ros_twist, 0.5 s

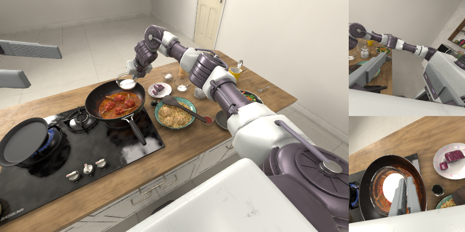R 773 -133 1064, 56 24 -79, 7 -97 -24, 5. L 408 68 1381, -28 -94 -18, -96 26 14, 104. Camera 125 -35 1492, 56 -30 -78, -47 -88 0

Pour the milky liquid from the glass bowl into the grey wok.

right_twist: {linear: {x: 0.002, y: 0.007, z: -0.001}, angular: {x: 0.00, y: 0.00, z: 0.00}}
right_gripper: {position: 0.000}
left_twist: {linear: {x: 0.000, y: -0.001, z: 0.000}, angular: {x: 0.00, y: 0.00, z: 0.00}}
left_gripper: {position: 0.104}
